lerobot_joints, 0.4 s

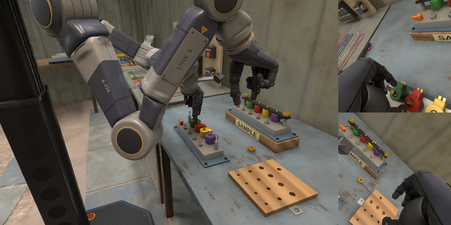R joints 50 36 -17 111 37 -110 -19, 441 -355 251, 0 0 -100, 99 17 0, 23, tips 15 21 124, 15 73 125, 7 44 74, -10 40 66, -21 39 59. L joints -24 58 -70 61 23 -112 125, 442 -94 95, 1 0 -100, -62 -79 0, 23, tips 15 -21 124, 15 -73 125, 6 -43 73, -10 -41 64, -21 -39 57. Torso joints 635. Base. Camera 130 -728 425, 28 87 -41, 94 -33 -5
{"right_j1.pos": 49.5, "right_j2.pos": 35.6, "right_j3.pos": -17.0, "right_j4.pos": 111.0, "right_j5.pos": 36.6, "right_j6.pos": -110.3, "right_j7.pos": -18.9, "right_grip.pos": 23, "right_thumb_x.pos": 15.4, "right_thumb_y.pos": 21.0, "right_thumb_z.pos": 124.1, "right_index_x.pos": 15.2, "right_index_y.pos": 73.4, "right_index_z.pos": 125.3, "right_middle_x.pos": 6.6, "right_middle_y.pos": 43.6, "right_middle_z.pos": 73.7, "right_ring_x.pos": -10.1, "right_ring_y.pos": 39.9, "right_ring_z.pos": 65.9, "right_little_x.pos": -21.3, "right_little_y.pos": 38.7, "right_little_z.pos": 59.3, "left_j1.pos": -23.9, "left_j2.pos": 57.8, "left_j3.pos": -70.4, "left_j4.pos": 61.0, "left_j5.pos": 23.1, "left_j6.pos": -112.5, "left_j7.pos": 125.4, "left_grip.pos": 23, "left_thumb_x.pos": 15.4, "left_thumb_y.pos": -20.6, "left_thumb_z.pos": 124.2, "left_index_x.pos": 15.2, "left_index_y.pos": -73.1, "left_index_z.pos": 125.5, "left_middle_x.pos": 6.0, "left_middle_y.pos": -43.3, "left_middle_z.pos": 72.7, "left_ring_x.pos": -9.7, "left_ring_y.pos": -40.5, "left_ring_z.pos": 63.6, "left_little_x.pos": -21.3, "left_little_y.pos": -38.9, "left_little_z.pos": 57.4, "t1.pos": 635.2, "forward.pos": 0.0, "left.pos": 0.0, "turn_left.pos": 0.0}

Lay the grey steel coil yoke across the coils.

{"right_j1.pos": 49.5, "right_j2.pos": 35.7, "right_j3.pos": -17.0, "right_j4.pos": 111.1, "right_j5.pos": 36.7, "right_j6.pos": -110.5, "right_j7.pos": -18.8, "right_grip.pos": 23, "right_thumb_x.pos": 15.2, "right_thumb_y.pos": 21.1, "right_thumb_z.pos": 124.1, "right_index_x.pos": 15.2, "right_index_y.pos": 73.4, "right_index_z.pos": 125.3, "right_middle_x.pos": 6.6, "right_middle_y.pos": 43.5, "right_middle_z.pos": 73.0, "right_ring_x.pos": -10.1, "right_ring_y.pos": 39.8, "right_ring_z.pos": 65.8, "right_little_x.pos": -21.1, "right_little_y.pos": 38.8, "right_little_z.pos": 59.4, "left_j1.pos": -3.7, "left_j2.pos": 66.0, "left_j3.pos": -88.7, "left_j4.pos": 76.7, "left_j5.pos": 43.0, "left_j6.pos": -115.2, "left_j7.pos": 139.4, "left_grip.pos": 24, "left_thumb_x.pos": 15.6, "left_thumb_y.pos": -20.3, "left_thumb_z.pos": 124.4, "left_index_x.pos": 15.2, "left_index_y.pos": -72.5, "left_index_z.pos": 125.4, "left_middle_x.pos": 5.7, "left_middle_y.pos": -43.6, "left_middle_z.pos": 73.5, "left_ring_x.pos": -9.8, "left_ring_y.pos": -39.9, "left_ring_z.pos": 66.3, "left_little_x.pos": -21.0, "left_little_y.pos": -38.8, "left_little_z.pos": 58.4, "t1.pos": 634.5, "forward.pos": 0.0, "left.pos": -0.1, "turn_left.pos": 0.0}
